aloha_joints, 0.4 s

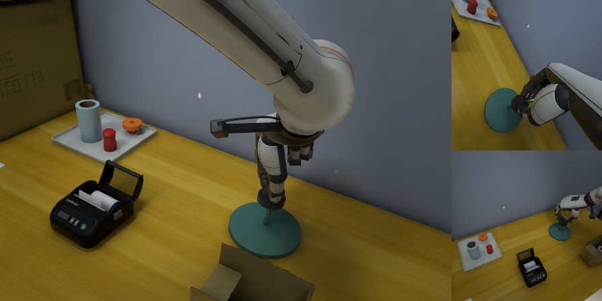R joints 10 24 100 36 44 -108, 698 -1 867, 13 -10 -99, 64 77 0, 22, tips 22 46 176, 33 90 177, 8 88 177, -14 61 80, -31 59 72. Torso joints 426. Camera 260 -281 1262, 61 58 -54, 73 -68 10
[0.166, 0.415, 1.745, 0.625, 0.773, -1.881, 0.16, 0.022, 0.046, 0.176, 0.033, 0.090, 0.177, 0.008, 0.088, 0.177, -0.014, 0.061, 0.080, -0.031, 0.059, 0.072, 0.426]

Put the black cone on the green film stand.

[0.167, 0.497, 1.775, 0.774, 0.687, -2.013, 0.05, 0.023, 0.072, 0.167, 0.031, 0.075, 0.173, 0.008, 0.076, 0.172, -0.015, 0.061, 0.080, -0.030, 0.059, 0.073, 0.426]
